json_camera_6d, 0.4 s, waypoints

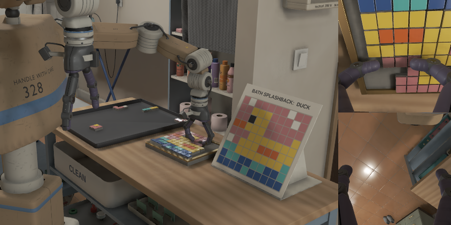R -186 0 1039, -2 95 32, 25 -30 92, 126, tips 0 -74 146, 0 74 147. L 104 112 1748, -1 95 31, -67 -24 71, 41, tips 0 29 131, 0 -29 131. Base. Camera 688, 1 -95 -32
{"right": {"position": [-0.186, 0.000, 1.039], "rotation": [-0.967, -0.094, 0.236, 0.253, -0.302, 0.919], "gripper": 0.126, "thumb": [0.000, -0.074, 0.146], "index": [0.000, 0.074, 0.147]}, "left": {"position": [0.104, 0.112, 1.748], "rotation": [-0.745, 0.203, -0.635, -0.667, -0.237, 0.706], "gripper": 0.041, "thumb": [0.000, 0.029, 0.131], "index": [0.000, -0.029, 0.131]}, "base": [0.000, 0.000, 0.000]}

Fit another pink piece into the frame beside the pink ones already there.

{"right": {"position": [-0.186, 0.000, 1.039], "rotation": [-0.967, -0.093, 0.236, 0.253, -0.302, 0.919], "gripper": 0.126, "thumb": [0.000, -0.074, 0.146], "index": [0.000, 0.074, 0.147]}, "left": {"position": [0.105, 0.059, 1.730], "rotation": [-0.745, 0.202, -0.635, -0.667, -0.247, 0.703], "gripper": 0.041, "thumb": [0.000, 0.029, 0.131], "index": [0.000, -0.029, 0.131]}, "base": [0.000, 0.000, 0.000]}
